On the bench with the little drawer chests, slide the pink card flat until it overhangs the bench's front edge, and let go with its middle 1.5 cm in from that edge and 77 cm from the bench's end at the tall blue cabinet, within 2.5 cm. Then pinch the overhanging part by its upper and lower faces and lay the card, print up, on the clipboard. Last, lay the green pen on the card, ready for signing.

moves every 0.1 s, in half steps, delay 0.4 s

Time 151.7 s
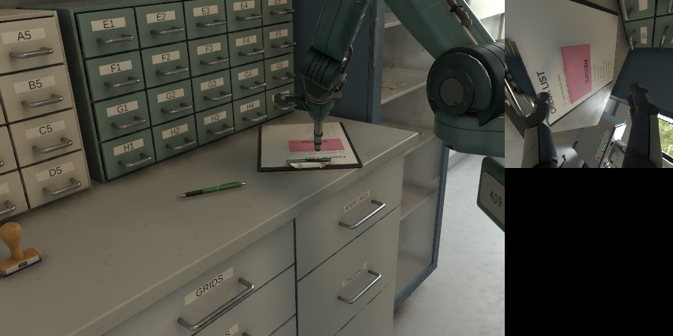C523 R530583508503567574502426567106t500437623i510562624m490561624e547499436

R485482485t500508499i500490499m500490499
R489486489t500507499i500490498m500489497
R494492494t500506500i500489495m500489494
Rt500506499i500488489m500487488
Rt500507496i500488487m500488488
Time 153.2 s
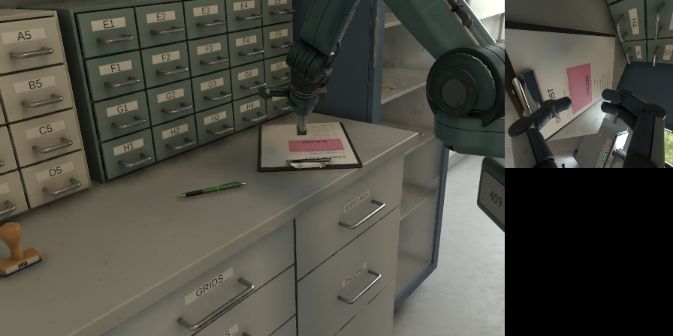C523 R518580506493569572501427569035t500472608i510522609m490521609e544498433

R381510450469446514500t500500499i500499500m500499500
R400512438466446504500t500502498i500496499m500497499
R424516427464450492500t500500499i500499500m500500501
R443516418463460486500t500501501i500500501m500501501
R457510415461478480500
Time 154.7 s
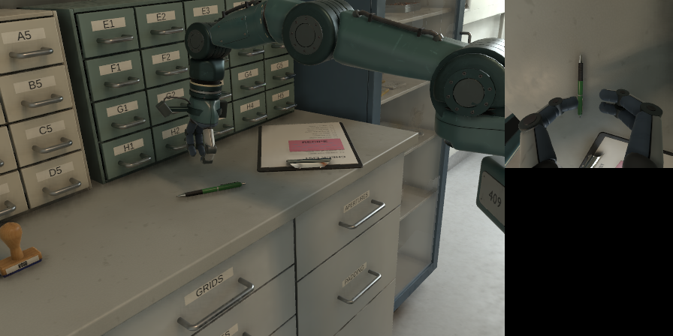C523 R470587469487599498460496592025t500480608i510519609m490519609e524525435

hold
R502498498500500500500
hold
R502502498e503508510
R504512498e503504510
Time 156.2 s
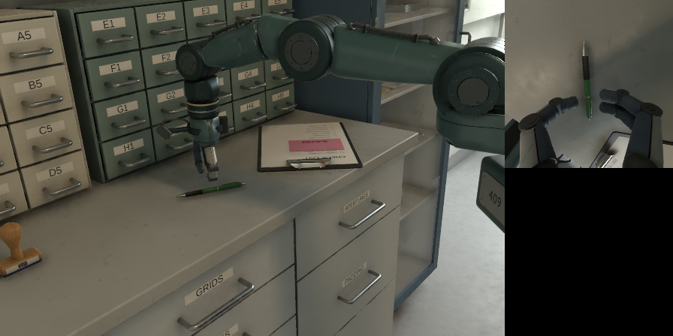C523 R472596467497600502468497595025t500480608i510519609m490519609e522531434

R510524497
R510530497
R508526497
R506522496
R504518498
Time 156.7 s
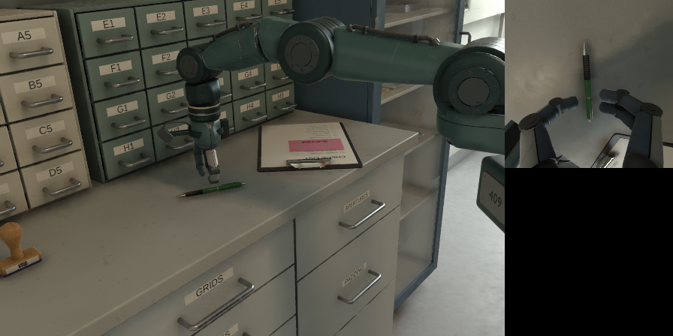C523 R473598467498600501468498595025t500480608i510519609m490519609e522532434

R502510498500500500500
hold
hold
Rt500504500i500496500m500496500
Rt500505500i500495500m500495500
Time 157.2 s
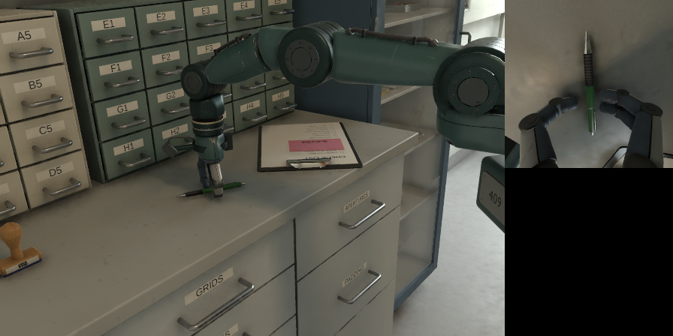C523 R474604467498600501468498595025t500480608i510519609m490519609e522533435

Ri500495500m500495500
Rt500503500i500495500m500495500
Rt500502500i500495500m500495500
Rt500502500i500495500m500495500
Rt500503500i500495500m500495500
Rt500503500i500495500m500495500
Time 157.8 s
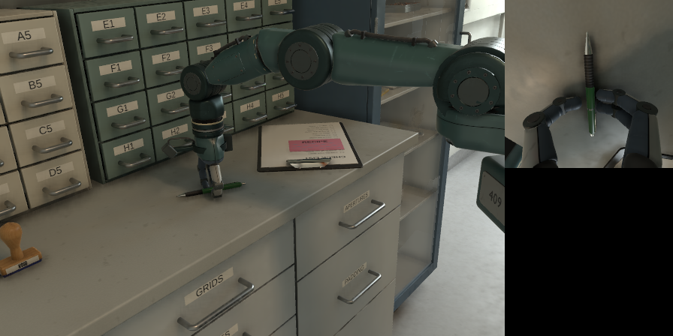C523 R474604467498600501468499595016t500484608i510515609m490515609e522534435

Rt500504500i500495500m500495500
Rt500500499i500499500m500499500
R502500498t500502498i500498498m500499498
Rt500504497i500497497m500497497
R502498498t500505497
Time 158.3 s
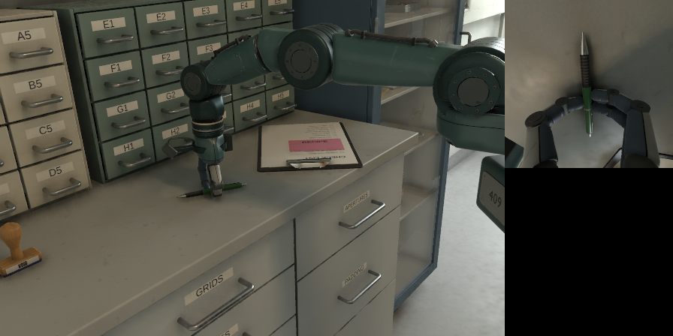C523 R474604467498600501468498595007t500487608i510509610m490508609e522534435

R502490498t500506497i500496498m500496498
R502480498t500505498
R504474498
R504472498
R502474498
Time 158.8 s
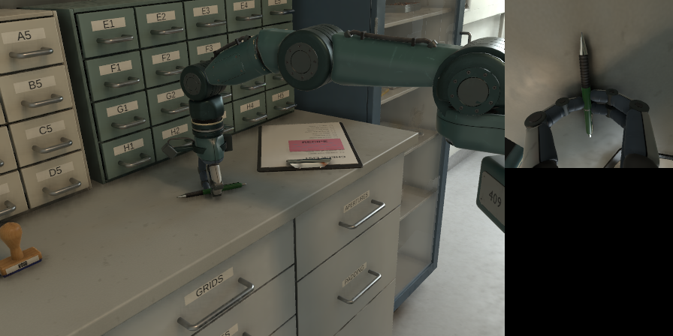C523 R474604467498600501468499595006t500488607i510508609m490508608e522534435

R502478496
R502486498
R504494498
hold
hold
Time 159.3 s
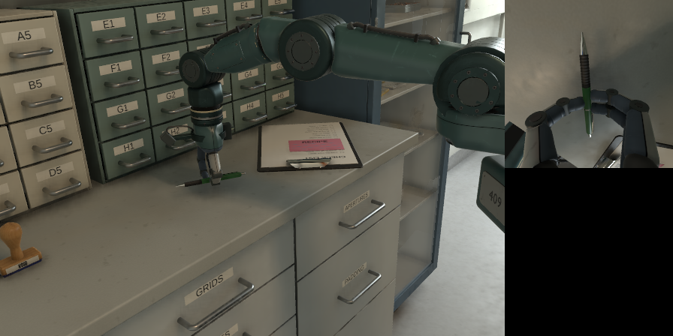C523 R474598467498600501468498595005t500488608i510508609m490508608e522531434

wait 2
R513488509500502500500
R527478522502504500500
R546470541502508500500
R559470554504510500500
R570478563504512500500
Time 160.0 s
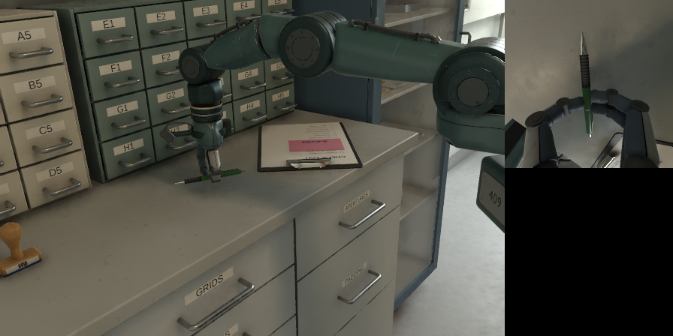C523 R474597467498600501468499595005t500488608i510508609m490508608e522530434

R572486565506514500500
R574494569506514500500
R574500569506514500500
R576502569506514500500
R576502569506516498500
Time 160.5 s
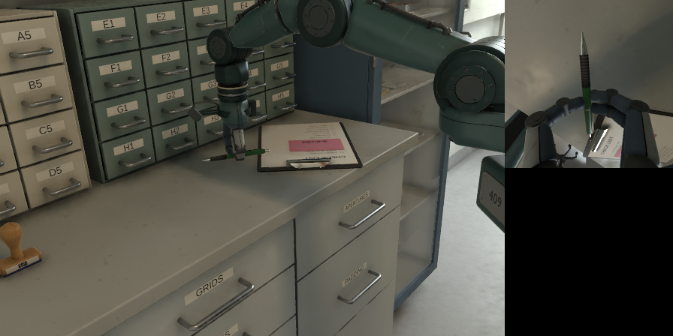C523 R488591481498600504476496597005t500488608i510508609m490508608e530520440

R574502569506516498500
R574502569506514500500
R574502569506514500500
R572504567506514500500
R563514556504512500500
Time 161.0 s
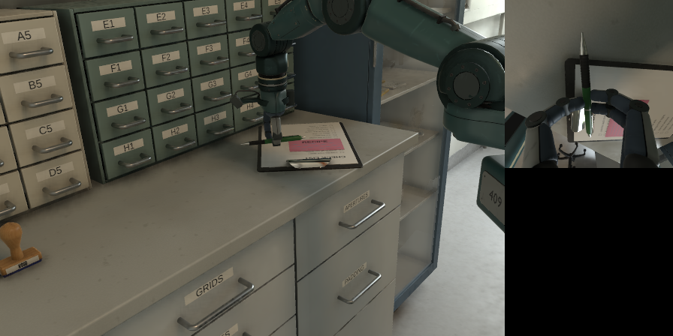C523 R508591500500600509490491599005t500488608i510508609m490508608e541517449

R551524545504508500500
R536532532
R525536522
R513532509
R506522502
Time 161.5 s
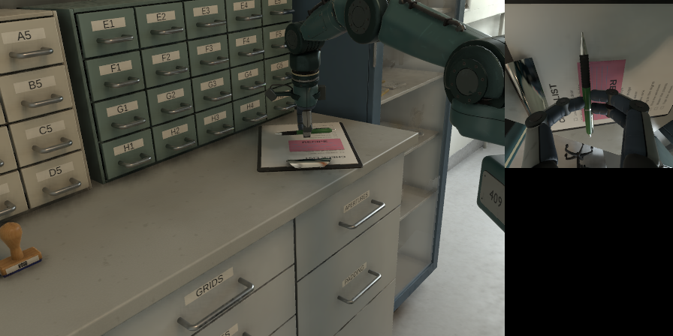C523 R526594518501599513502487599005t500488608i510508609m490508608e551523459

R500510498
R500502496
hold
R502498498
hold
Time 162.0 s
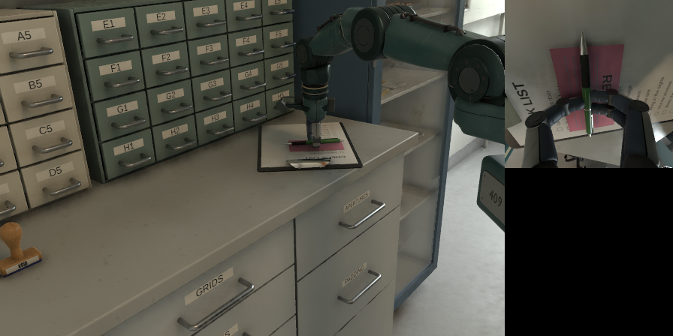C523 R531602522501599514503486599005t500488608i510508609m490508608e554531463

hold
Rt500504498m500497499
Rt500501500i500499500m500499500
Rt500499500i500501500m500501500
Rt500498500i500502500m500502500
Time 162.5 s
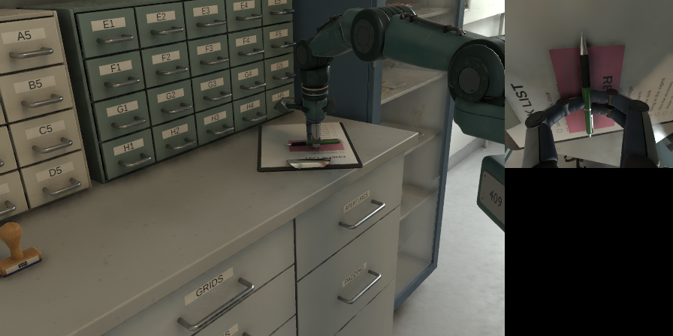C523 R531602522501599514503486599005t500488608i510508609m490508608e554531463

Rt500497499i500504499m500503499
Rt500496500i500505500m500504500
Rt500495500i500507500m500507500
Rt500497500
Rt500499500
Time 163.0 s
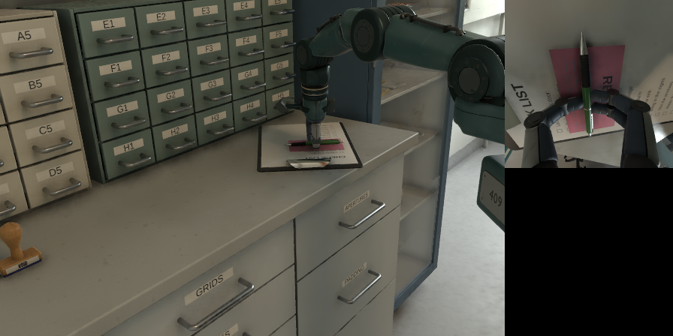C523 R531602522501599514503486599009t500486608i510509609m490509609e554531463

hold
R502496496
R502486496
R502474496
R507466488
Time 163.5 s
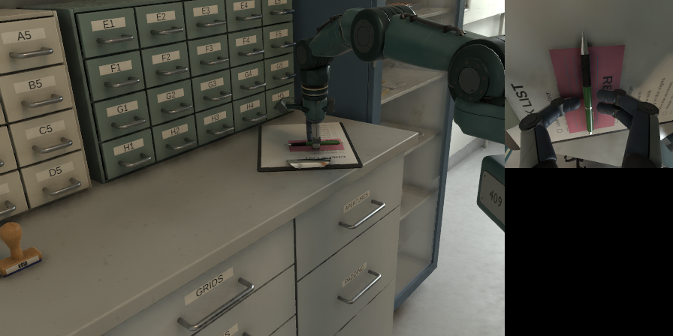C523 R531602522501599514503486599020t500482608i510516609m490516609e554531463

R511462477
R518450461
R525440449e514408465
R527438446e518414461
R527444450498500500500
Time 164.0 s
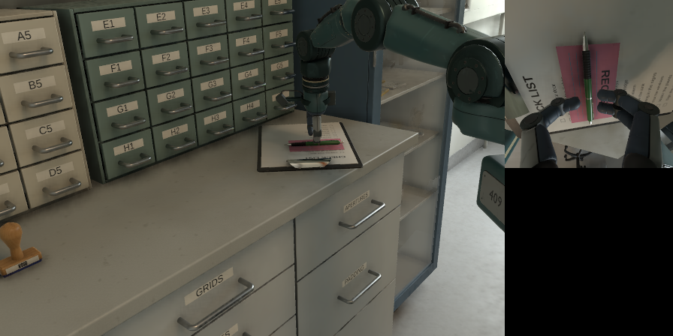C523 R531597521501599514503486599020t500482608i510517609m490517609e554527462

R520458461
R514472473
hold
R502496494
hold
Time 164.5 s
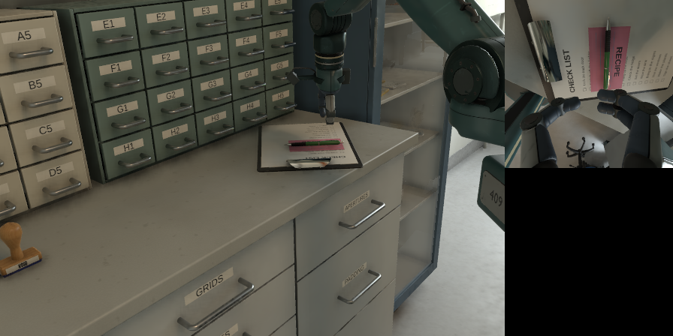C523 R537582509500599515503485599020t500482608i510517609m490517609e558505452

hold
hold
hold
hold
hold
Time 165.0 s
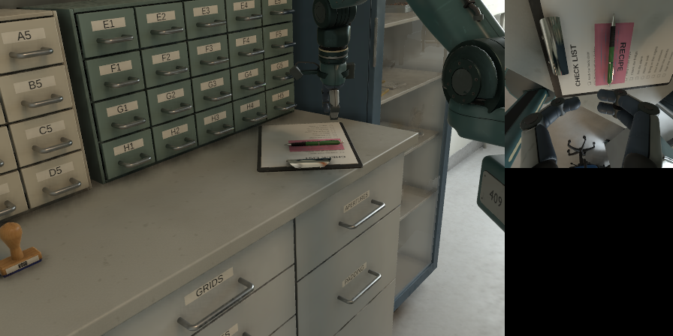C523 R538580506501599514503486599020t500482608i510517609m490517609e559501450

hold
hold
hold
hold
hold
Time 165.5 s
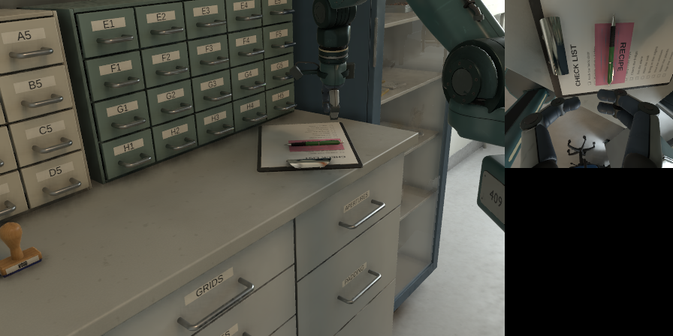C523 R538580506501599514503486599020t500482608i510517609m490517609e559501450

done
